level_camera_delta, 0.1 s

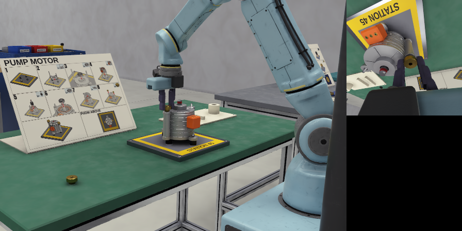R -5 244 1196, 0 100 1, -75 0 -66, 24. Camera 382, 1 23 97, 100 -2 0

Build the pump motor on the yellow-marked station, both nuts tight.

R500500500500500500510
